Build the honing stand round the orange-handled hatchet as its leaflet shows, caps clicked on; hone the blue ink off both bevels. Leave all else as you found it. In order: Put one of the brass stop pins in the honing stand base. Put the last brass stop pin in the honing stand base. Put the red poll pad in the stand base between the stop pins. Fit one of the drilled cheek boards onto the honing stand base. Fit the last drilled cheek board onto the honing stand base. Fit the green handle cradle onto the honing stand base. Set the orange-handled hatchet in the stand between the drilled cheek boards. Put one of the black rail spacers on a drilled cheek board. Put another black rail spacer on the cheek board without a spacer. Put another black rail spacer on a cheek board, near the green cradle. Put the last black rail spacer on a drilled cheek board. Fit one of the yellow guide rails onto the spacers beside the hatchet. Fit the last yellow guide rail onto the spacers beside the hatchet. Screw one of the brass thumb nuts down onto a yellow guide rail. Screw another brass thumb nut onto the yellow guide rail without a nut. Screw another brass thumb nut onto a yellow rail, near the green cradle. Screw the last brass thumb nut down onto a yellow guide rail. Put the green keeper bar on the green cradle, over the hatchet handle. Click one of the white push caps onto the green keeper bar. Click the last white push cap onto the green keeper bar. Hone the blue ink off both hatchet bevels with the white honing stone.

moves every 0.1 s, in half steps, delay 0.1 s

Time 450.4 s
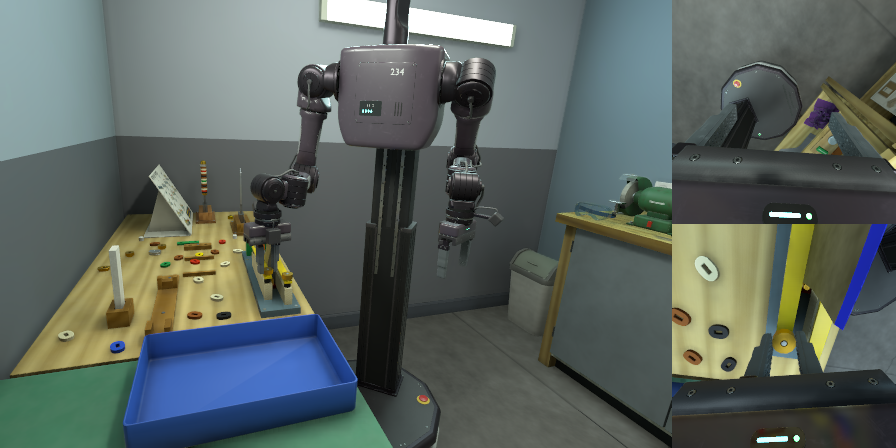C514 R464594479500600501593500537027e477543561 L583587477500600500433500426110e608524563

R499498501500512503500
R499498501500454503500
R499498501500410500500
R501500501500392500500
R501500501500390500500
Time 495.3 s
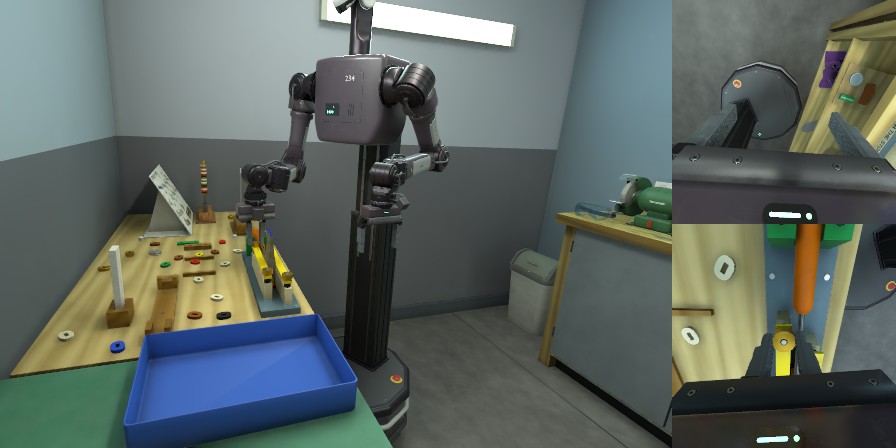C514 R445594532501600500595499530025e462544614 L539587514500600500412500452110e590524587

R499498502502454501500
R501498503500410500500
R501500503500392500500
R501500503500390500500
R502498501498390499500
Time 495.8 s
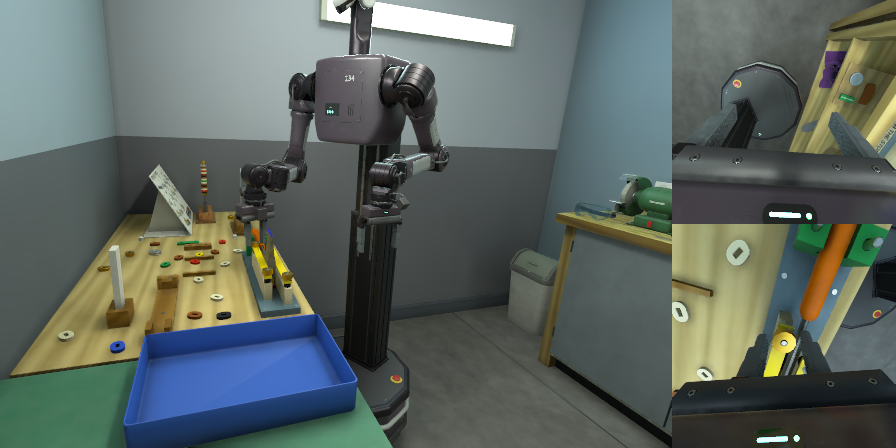C514 R444594533500600501560499580038e466544616 L538587514500600500412500452110e590524588

R502498501498392499500
R502498501500392500500
R502500501500390500462
R501500503500392500500
R501498503500400500500
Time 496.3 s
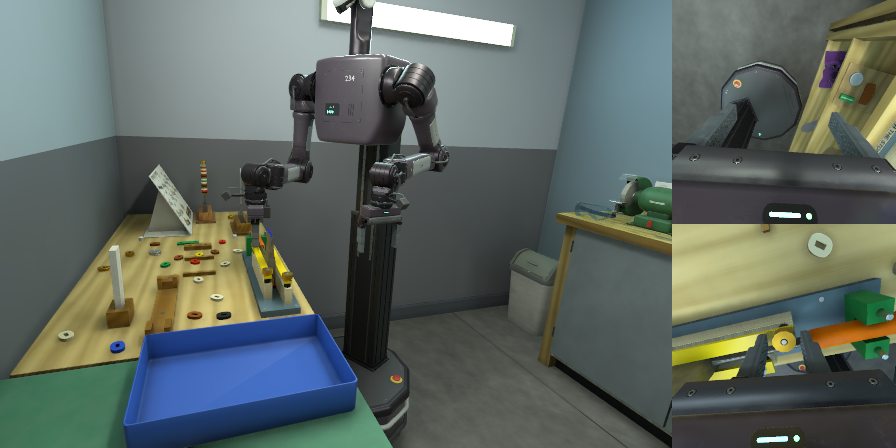C514 R445594533500600500451499587038e471545619 L538587514500600500412500452110e590524587

R500498500500438500500
R501500503501478498500
hold
hold
hold
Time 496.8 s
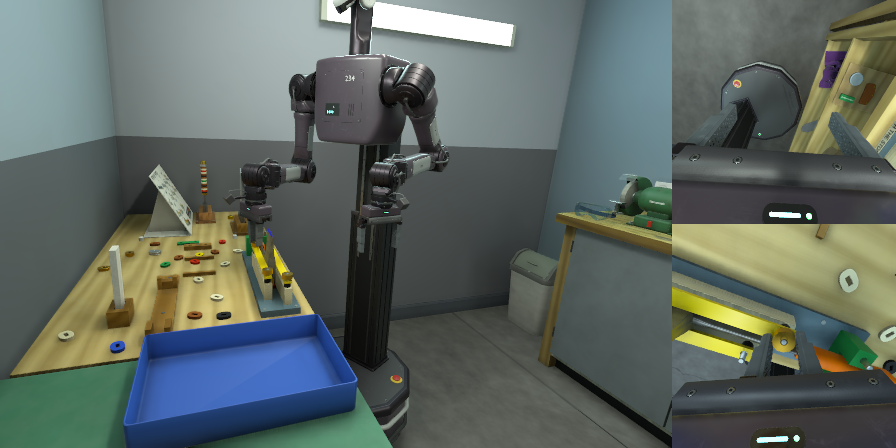C514 R445594533500600501429500570027e472545618 L538587514500600500412500452110e590524587

hold
hold
R499500502500542500500
R499500502500584500500
R499500502499600502500
R499500502499600502500
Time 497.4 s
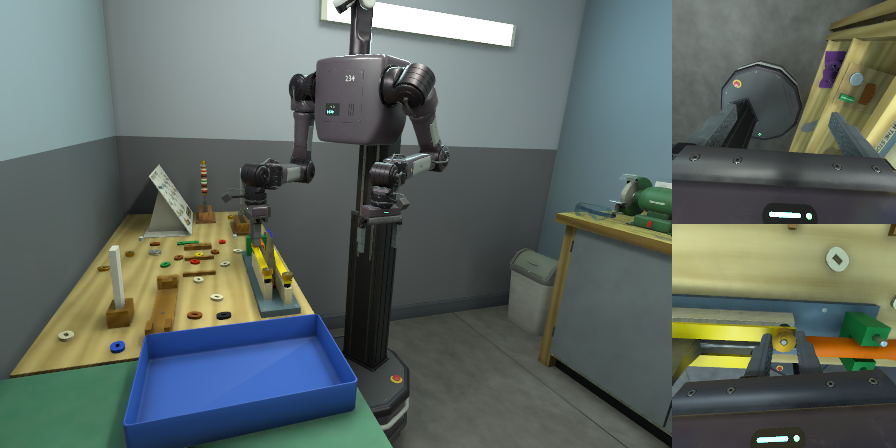C514 R445594533500600500472500596027e470545618 L539587514500600500412500452110e590524587

R499498502500598500500
R499498502500598500500
R499498502499600502500
R499498502501600503500
R499498502502598501500
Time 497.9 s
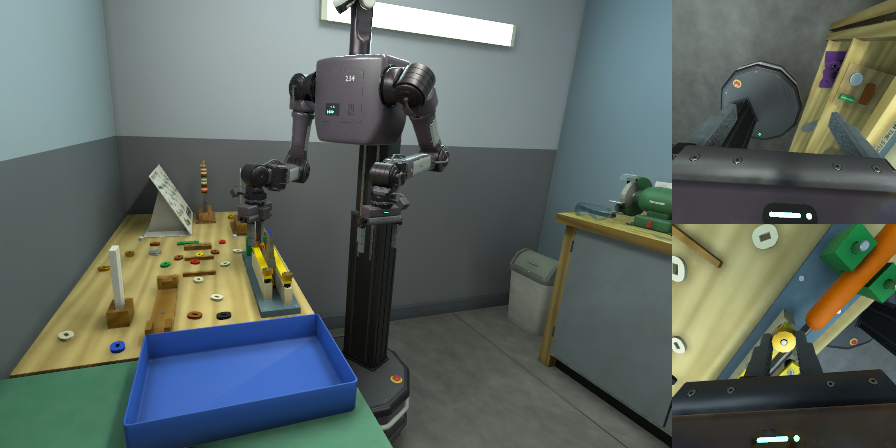C514 R445594532500600500562500578027e465544616 L539587514500600500412500452110e590524587

R499498502500590500511
R499498502500556500500
R499498502500510500500
R501498503500458500500
R503500504500418500500
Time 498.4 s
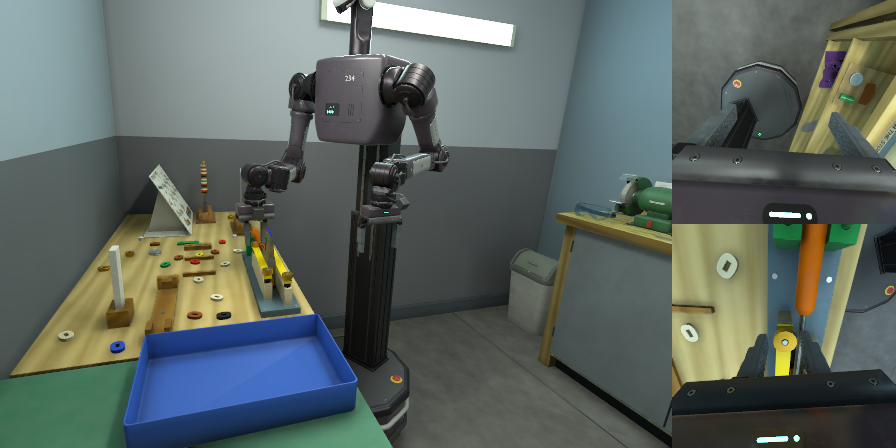C514 R444594533500600500582499557038e464544615 L538587514500600500412500452110e590524588

R501500503500402500500
R502498501500400500500
R502498501500402500500
R502498501500402500500
R502500501501402498500
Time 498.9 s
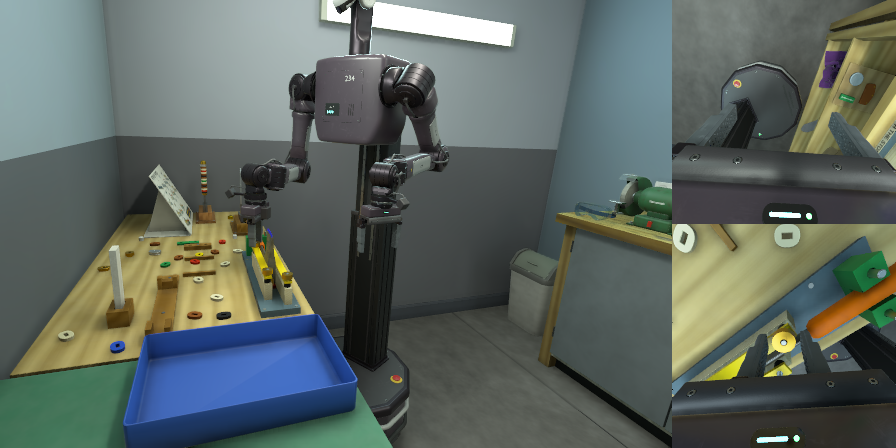C514 R445594533500600501503499600038e468545618 L538587514500600500412500452110e590524588

R500500500499400497462
R501500503498400499500
R501498503500408500500
R501498503500444500500
R501500503500482500500
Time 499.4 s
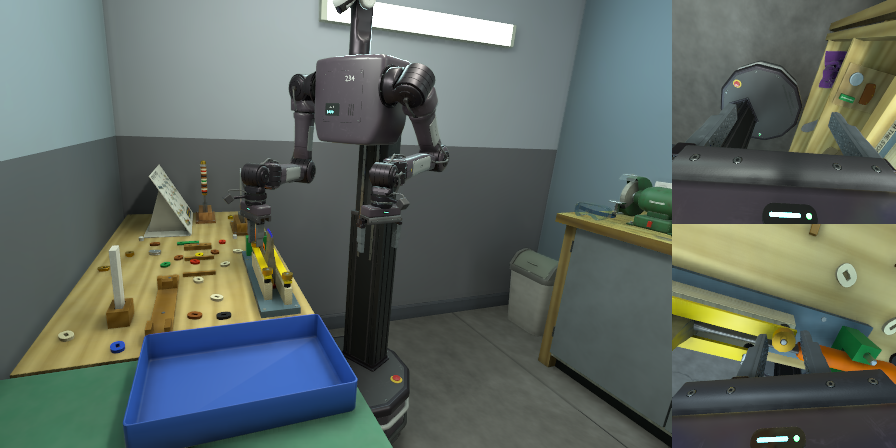C514 R444594533500600500429500570027e472545618 L539587514500600500412500452110e590524587

R501500503
hold
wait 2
R501500503500532500500
R501500503500566500500
R501500503500576500500
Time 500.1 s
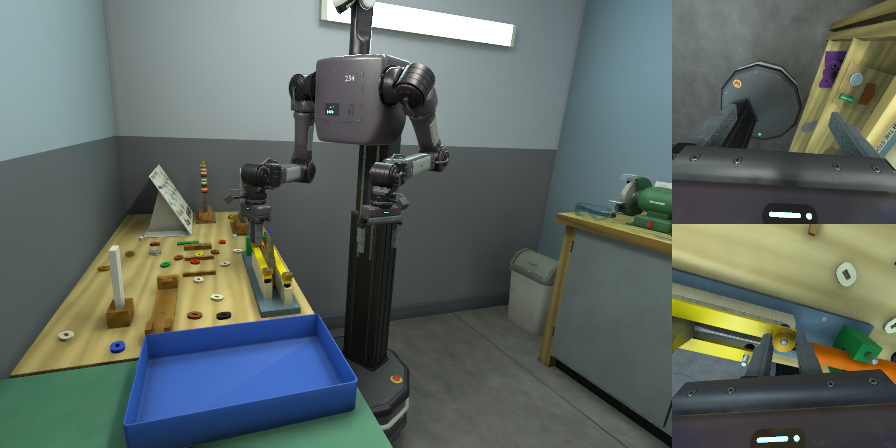C514 R444594533500600500447500585026e471545618 L538587514500600500412500452110e590524587

R501500503500572500512
R501500503500544500500
R501500503500506500490
R501500503500458500490
R501500503500426500490
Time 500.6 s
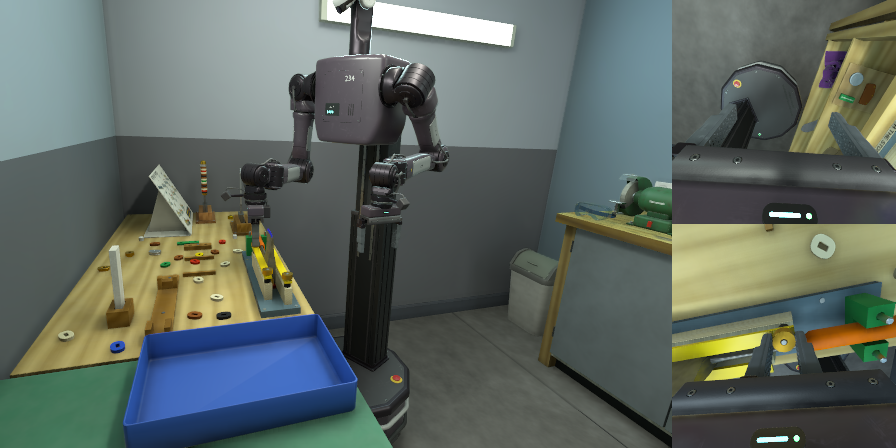C514 R445594533500600501458500591038e470545618 L539587514500600500412500452110e590524588

R500498500500444500462
hold
R499498502500508500500
hold
hold
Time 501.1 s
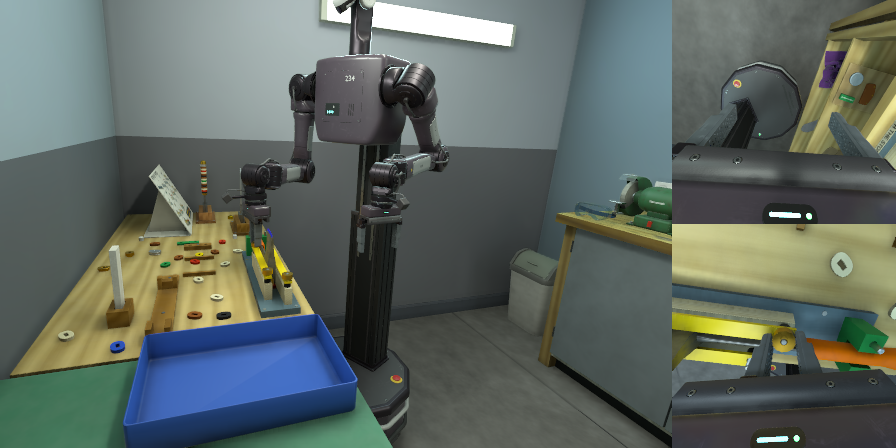C514 R445594533500600501447500585026e471545618 L539587514500600500412500452110e590524587

hold
hold
R499498502499538502500
R499498502499570502512
R499498502500550500500
R498498504500508500490
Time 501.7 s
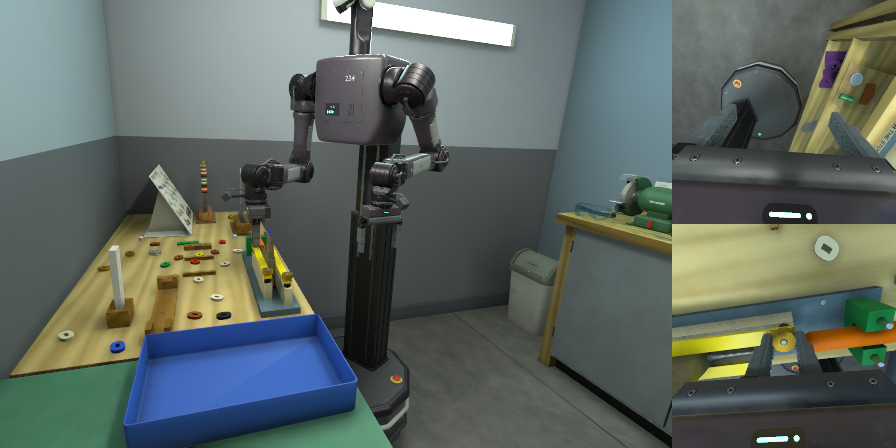C514 R445594533500600500478500597030e470545618 L539587514500600500412500452110e590524587

R499498502500458500490
R501500503500426500462
R501498503500446500500
R502498501500480500500
hold
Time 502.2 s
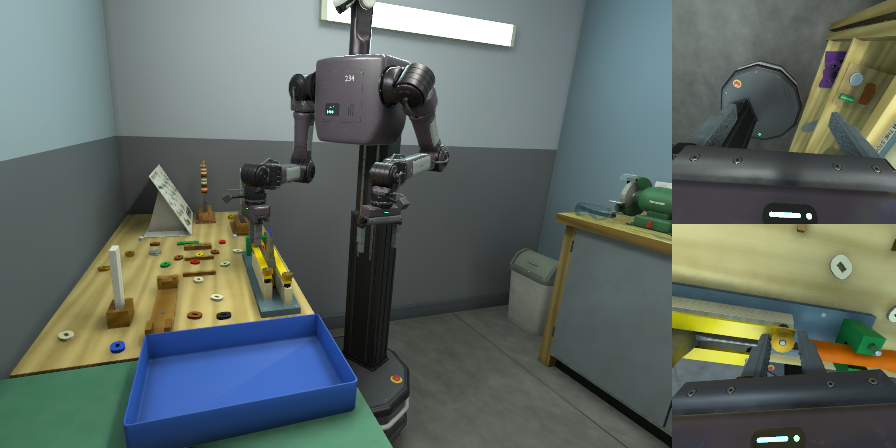C514 R444594532500600501443500582027e471545618 L539587514500600500412500452110e590524587

hold
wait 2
R500500504500538500500
R500500504500576500500
R500500504500590500500
R501500503499592502500
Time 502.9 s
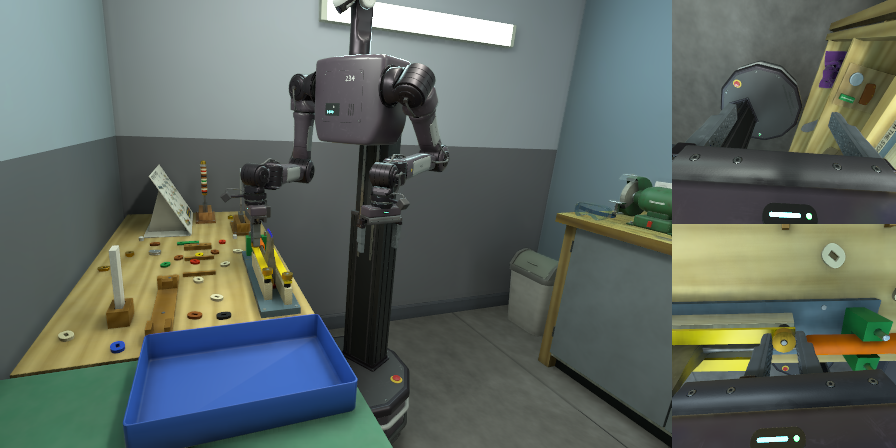C514 R444594533501600500484500599027e470545618 L539587514500600500412500452110e590524588

R501500503499592502500
R499498502500588500500
R498498504500564500500
R501498503500540500500
R501498503500532500500
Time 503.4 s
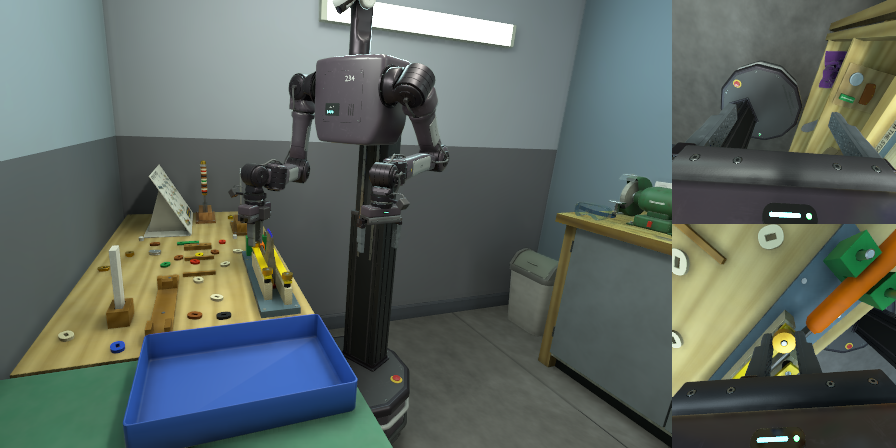C514 R444594533500600500549500587025e466544617 L538587514500600500412500452110e590524588

R501498503500532500500
R501498503500534500500
R501498503500490500500
hold
hold
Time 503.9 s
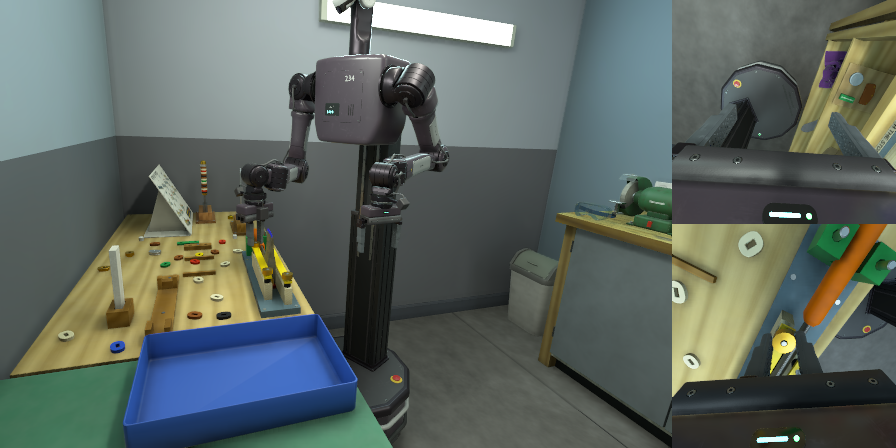C514 R444594533500600500555500584026e466544617 L538587514500600500412500452110e590524588

hold
hold
R502498501500510500500
R502498501500520500500
R502498501500532500500
R502498501500538500500
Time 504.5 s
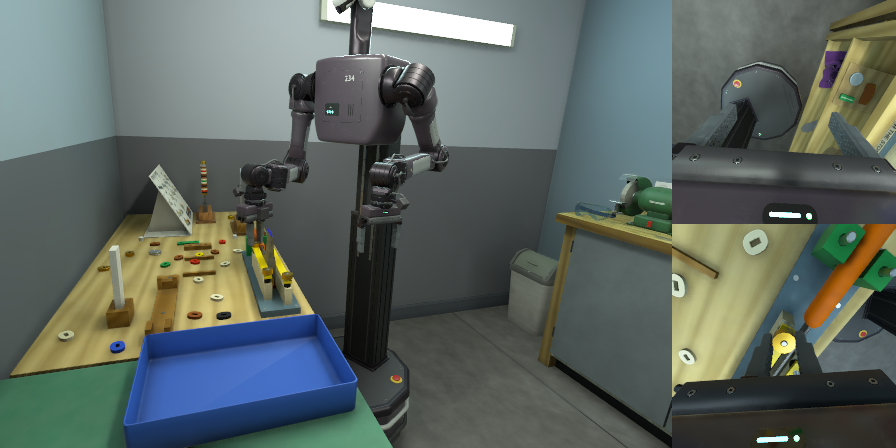C514 R444594533500600500564500577027e465544616 L538587514500600500412500452110e590524588

R501498503500538500500
R499500502500536500513
R499500502500530500500
R499500502499522502500
R500500500499512502500
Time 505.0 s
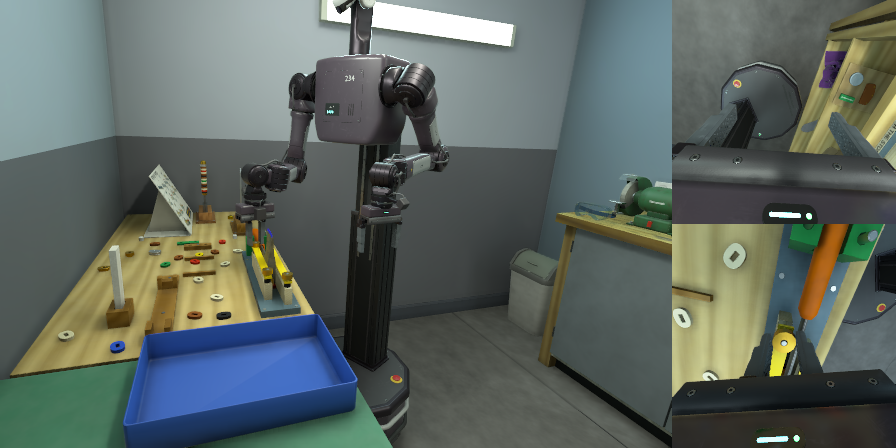C514 R444594533500600500582500558027e464544615 L539587514500600500412500452110e590524588

R500496500
R499476502
R493460505
R473462509500506500500
R450468510501510498500
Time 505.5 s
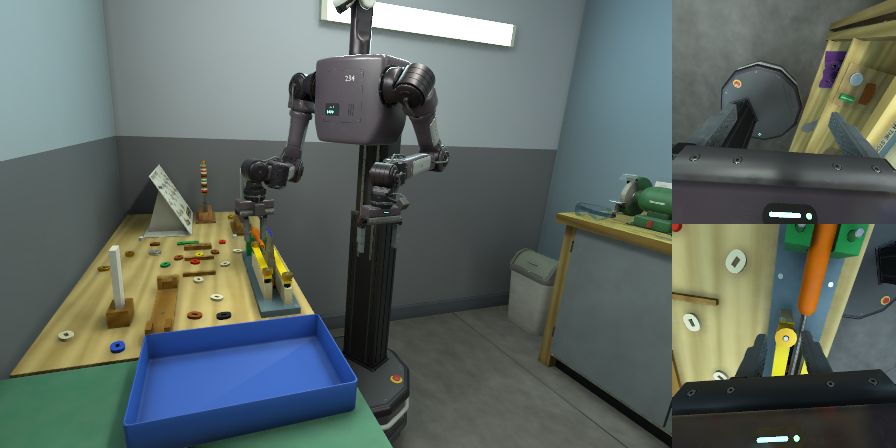C514 R443588533500600500584500554040e458543616 L539587514500600500412500452110e590524588

R425472515501514498503
R409470519500516500500
R402468519500518500500
R400468520500518500500
R400468518499516502500
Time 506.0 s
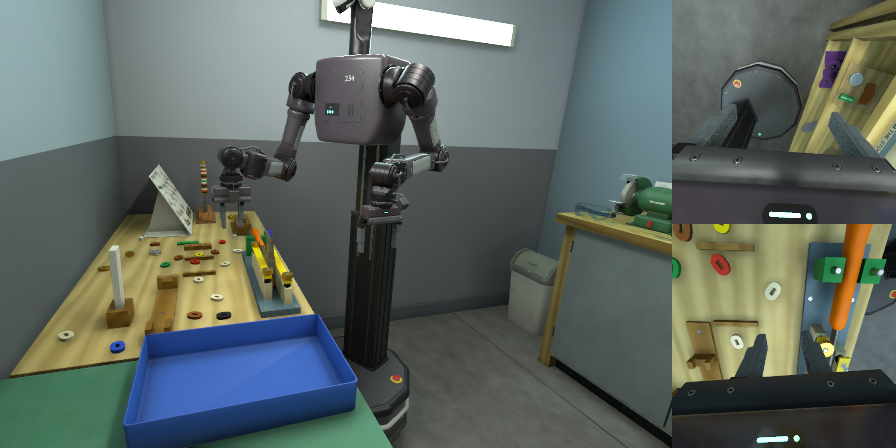C514 R420580537501600500591499541043e451541613 L538587514500600500412500452110e590524588

R402468519499514502500
R402468519
R402468519502502501500
R402468519
R402468519
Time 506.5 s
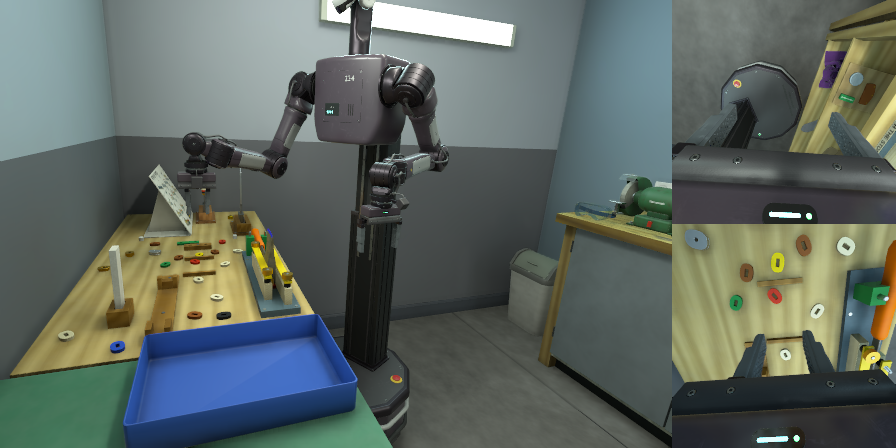C514 R392572542500600500594500534043e442537607 L538587514500600500412500452110e590524588

R402468519
R402468519
R402466519
R405466518
R404468520
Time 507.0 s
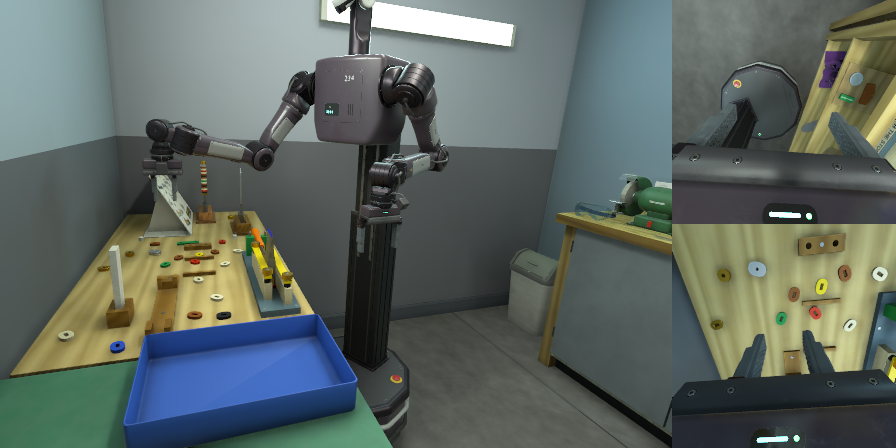C514 R364563547500600500594499534043e430527597 L538587514500600500412500452110e590524588

R402468519
R403466518
R408468518
R427474514
R450480510
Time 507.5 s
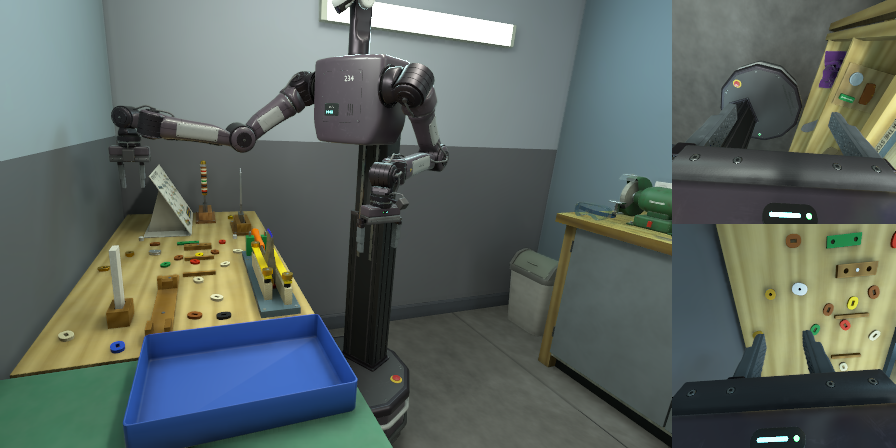C514 R337555552501600500594499534043e416508588 L538587514500600500412500452110e590524588

R474486507
hold
hold
hold
hold
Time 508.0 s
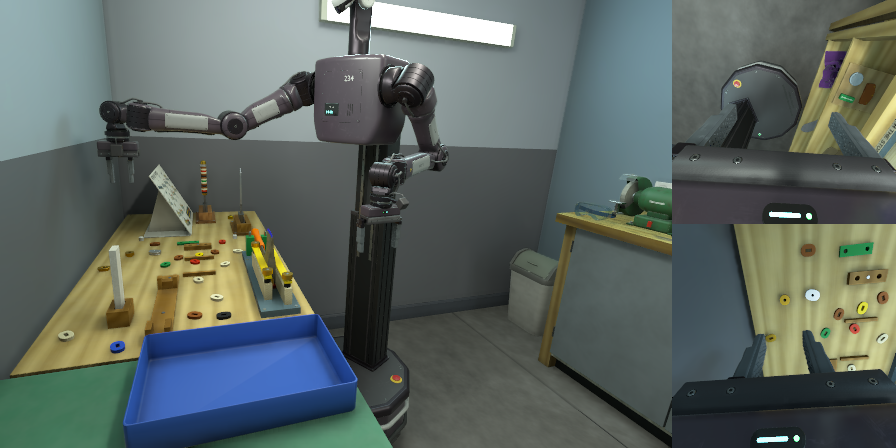C514 R332554553500600500594500534043e414504588 L538587514500600500412500452110e590524588

R504504500 L502506501
R504514500e499512497 L502516501e499520497
R504526500e497526496 L503526499e499534497
R504534502e499534497 L503536499e499544497
R502542501e499536497 L503544499e497544496
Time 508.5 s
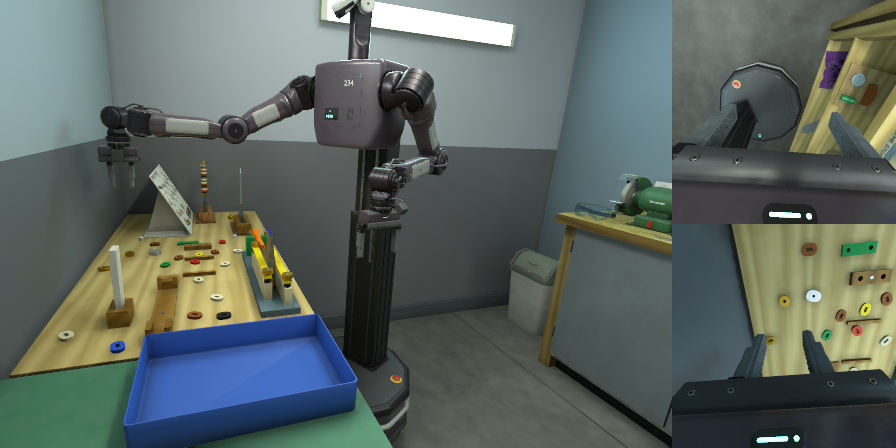C514 R332560553500600500594500534043e414510587 L538593514500600500412500452110e590529588

R504548502e499538497 L502552501e497544496
R504542500e499536497 L502546501e497542496
R504538500e499534497 L504540502e499542497
R504538500e499536497 L504538500e499542497
R504534500e499536497 L503538499e499544497
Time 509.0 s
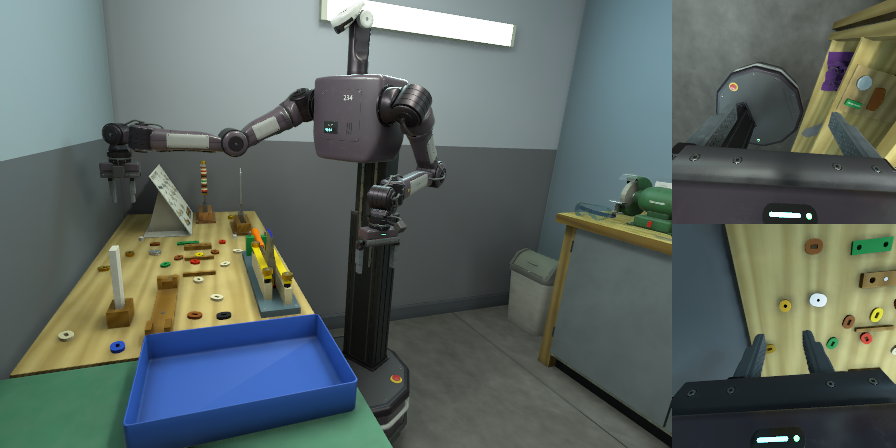C514 R332573553500600500594500534043e414521587 L538607514500600500412500452110e590540588

R504534502e498536499 L502538501e500544496
R504538502e498536499 L502540501e500544496
R504538500e499536497 L502538501e499544497
R504540500e499536497 L503542499e499544497
R504536500e498536499 L504540500e499542497
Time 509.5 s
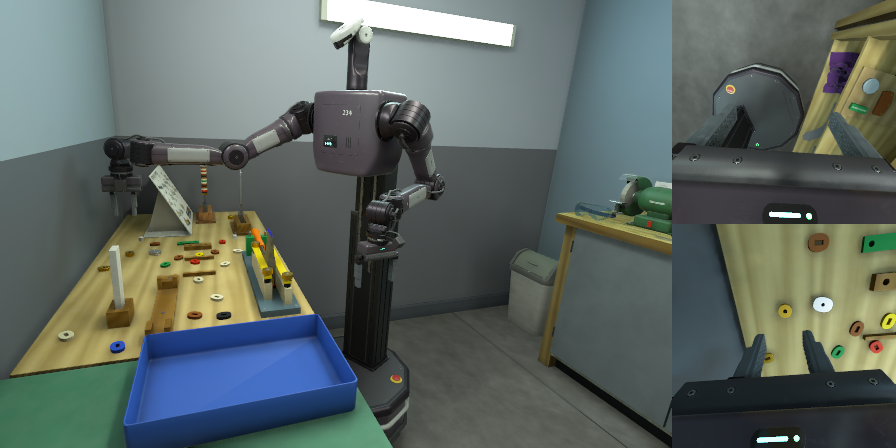C514 R332585553500600500594500534043e414532587 L538618514500600500412500452110e590552588

R504534502e498534499 L502536501e499542497
R504536502e498534499 L502538501e499542497
R504536502e498534499 L503538499e499542497
R503534499e498534499 L503536499e499542497
R503534499e498534499 L502538501e499542497
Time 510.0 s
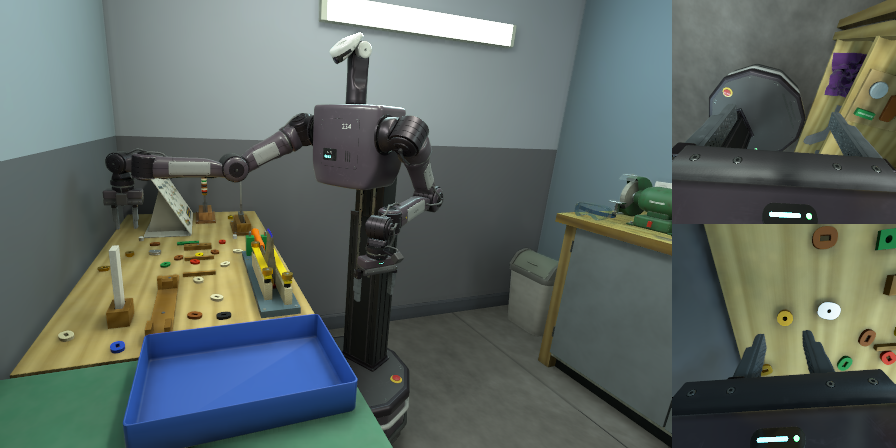C514 R332595553500600500594500534043e414543587 L538628514500600500412500452110e590563588

R504534502e498536499 L502538501e499542497
R504528502e498534499 L502530501e502542496
R504518502e496528498 L502520501e502536496
R503506499e498512499 L502510501e501520498
L503502499e499506497
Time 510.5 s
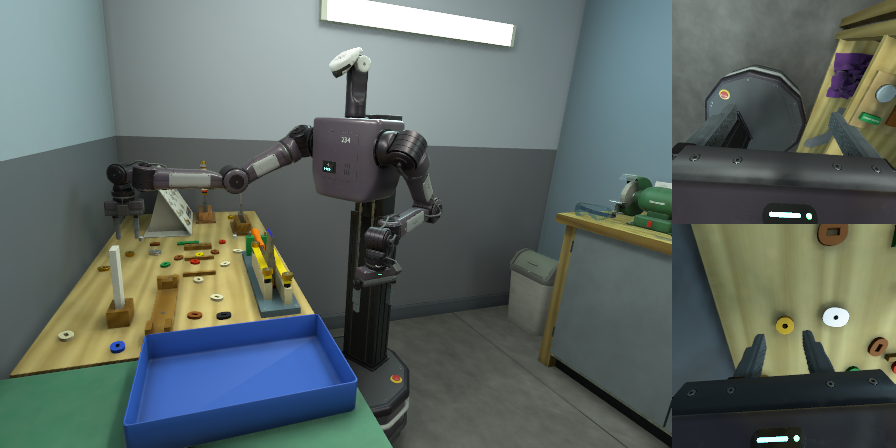C514 R332601553500600500594500534043e414552588 L538634514500600500412500452110e590571588

R504498502
hold
hold
R505526498
R508550497
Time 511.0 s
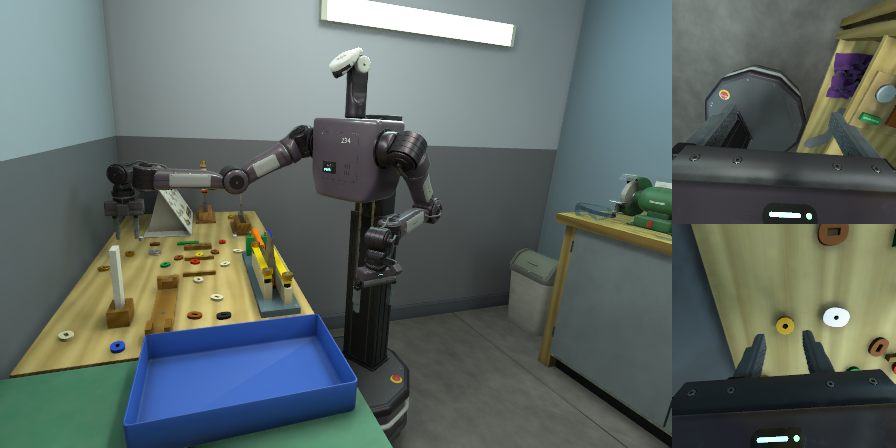C514 R332603553500600500594500534043e414552587 L538634514500600500412500452110e590571588

R507550499
R504538500498502499500
R504532500
R504528500
R504516502
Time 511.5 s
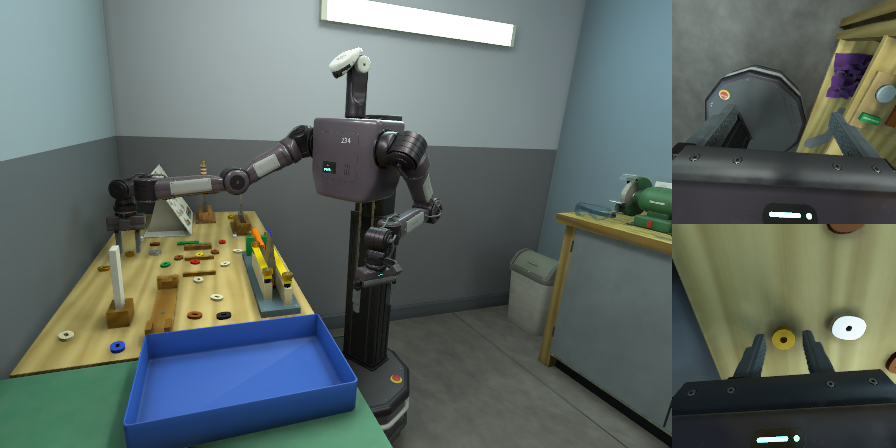C514 R333615552501600500594499533043e415552586 L538634514500600500412500452110e590571588

hold
hold
R504496500500500500460
R504498500500500500460
R502498501502500501460
R502498501502500501460
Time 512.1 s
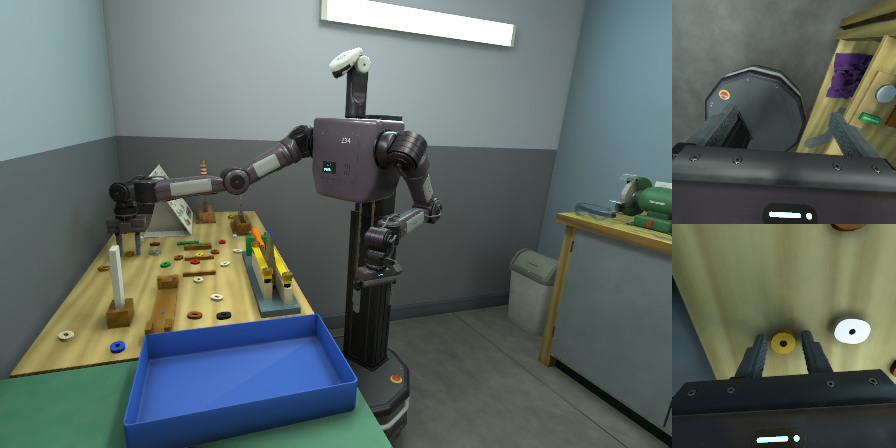C514 R333616552500600500594499533028e415552586 L538634514500600500412500452110e590571588

R504496502499500502500
hold
hold
R503496499
hold
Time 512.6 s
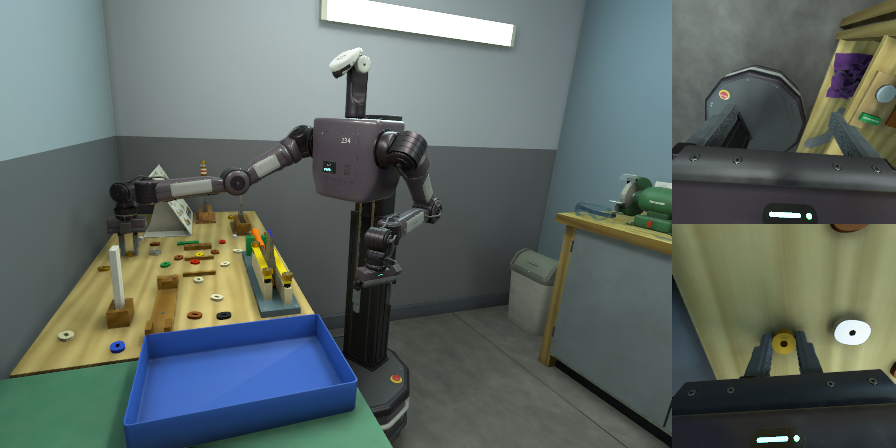C514 R333616552500600500594500533027e415553586 L538634514500600500412500452110e590571588

hold
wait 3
R504478502
R504458502
R504454502
R504462500
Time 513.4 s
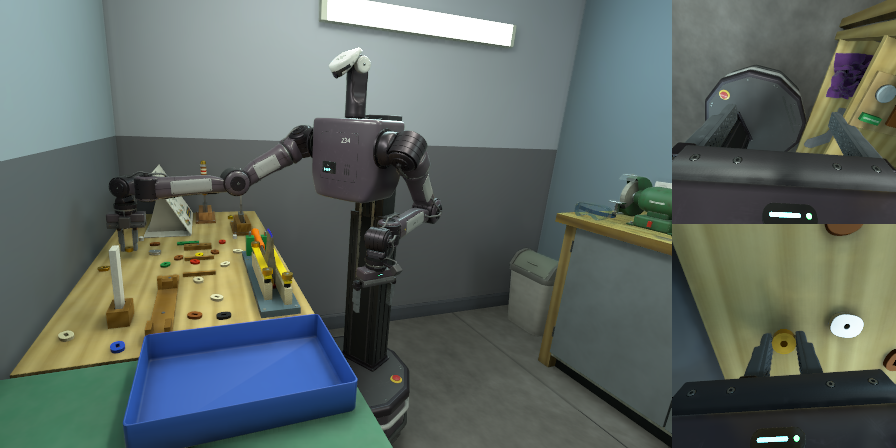C514 R333608552500600500594500533027e415553587 L538634514500600500412500452110e590571588

R503476499
R502490501
hold
hold
hold
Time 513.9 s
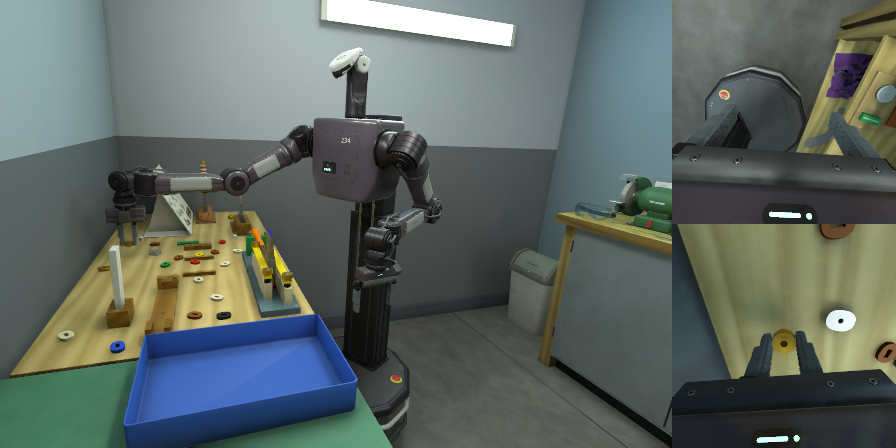C514 R333607552500600500594500533027e415553587 L538634514500600500412500452110e590571588

R504490500 L502494501
R504480500e497478496 L502484501e499486497
R504470502e497462496 L504472500e499472497
R502460501e498456499 L504464500e499464497
R504452500e498456499 L502456501e499462497
R504446502e498454499 L502448501e502460496
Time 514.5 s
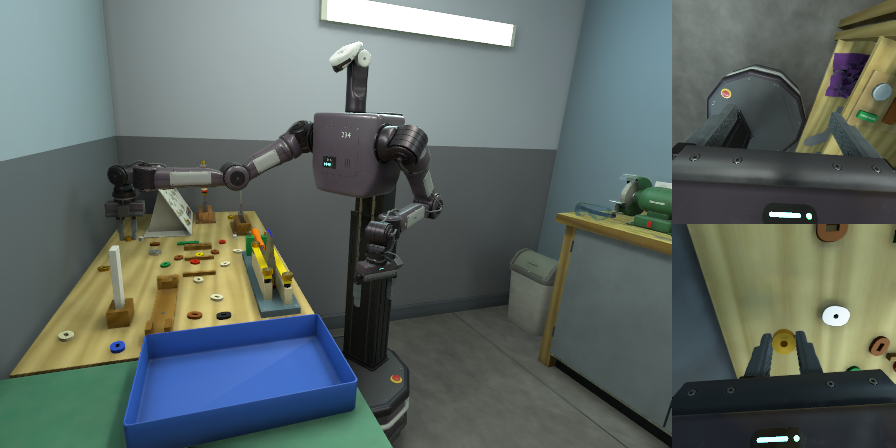C514 R333599552500600500594500533027e415545587 L538627514500600500412500452110e590563588

R504448500e498454499 L502450501e502462496
R504454502e498454499 L502456501e499462497
R502456501e498454499 L503460499e499462497
R502456501e498454499 L503460499e499462497
R504456500e499454497 L502458501e499462497
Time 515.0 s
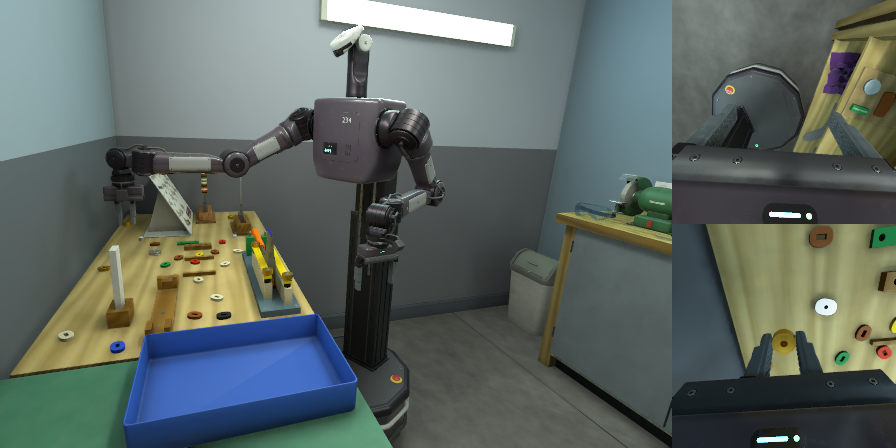C514 R333585552500600500594500533027e415533587 L538613514500600500412500452110e591552588

R504458500e499454497 L502462501e499462497
R504458500e499454497 L504462502e499462497
R504458502e498454499 L504460502e499462497
R504456500e498454499 L502458501e497462496
R504456502e498454499 L503458499e497462496
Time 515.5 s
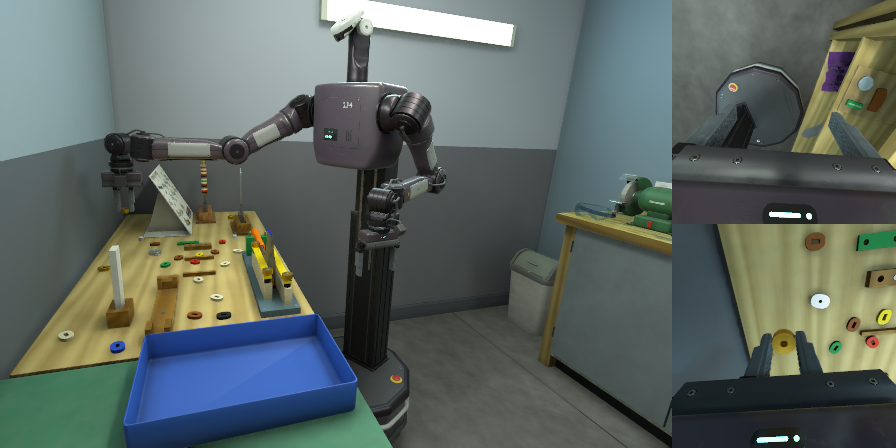C514 R333574552500600500594500533027e415522587 L538602514500600500412500452110e591540588

R504456502e498454499 L503458499e497462496
R504454502e496452498 L502458501e499462497
R504456500e497454496 L502460501e500462496
R504458500e498454499 L504460500e499462497
R504464500e499454497 L504466500e497462496
